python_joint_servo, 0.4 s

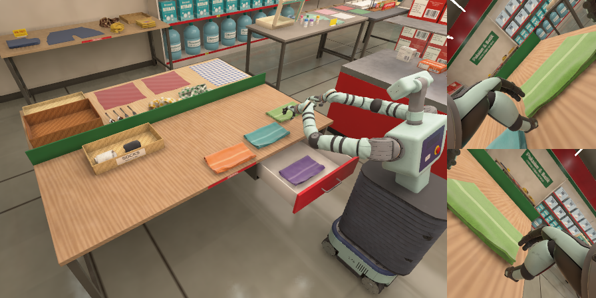R joints 84 33 -48 67 47 -74 72, 777 -105 813, 26 0 -96, 96 -1 26, 48, tips 13 9 105, 18 70 105, 3 70 105. L joints 82 33 -44 68 46 -74 69, 778 114 815, 27 0 -96, -96 1 -27, 48, tips 13 -9 104, 18 -70 106, 3 -70 105. Torso joints 111. Base. Camera -214 1388 1814, 62 -45 -64, -59 -81 0
right.servo_j([1.464, 0.573, -0.832, 1.171, 0.817, -1.285, 1.260])
right.gripper.move(0.048)
right.move_thumb(0.013, 0.009, 0.105)
right.move_index(0.018, 0.070, 0.105)
right.move_middle(0.003, 0.070, 0.105)
left.servo_j([1.432, 0.574, -0.767, 1.183, 0.801, -1.286, 1.200])
left.gripper.move(0.048)
left.move_thumb(0.013, -0.009, 0.104)
left.move_index(0.018, -0.070, 0.106)
left.move_middle(0.003, -0.070, 0.105)
torso.move(0.111)
base.move(0.000, 0.000, 0.000)

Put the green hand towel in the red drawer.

right.servo_j([1.498, 0.524, -0.843, 1.022, 0.808, -1.190, 1.183])
left.servo_j([1.467, 0.527, -0.780, 1.035, 0.789, -1.190, 1.126])
left.move_thumb(0.013, -0.008, 0.104)
left.move_index(0.018, -0.071, 0.106)
left.move_middle(0.003, -0.070, 0.106)
